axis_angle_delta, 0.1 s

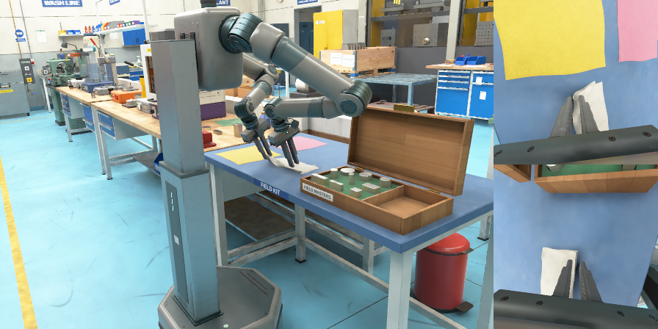R 300 -196 53, 34 0 -94, -94 0 -34, 16. L 308 10 41, 44 0 -90, 90 0 44, 16. Base. Camera -724 -1501 566, 50 82 -30, 85 -53 -5

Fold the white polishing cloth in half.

right position: 0.2 0.7 2.8; rotation: -0.05 0.99 0.09 10.8
left position: -0.7 0.5 1.2; rotation: 0.00 1.00 0.00 6.1
base: 0.0 0.0 0.0
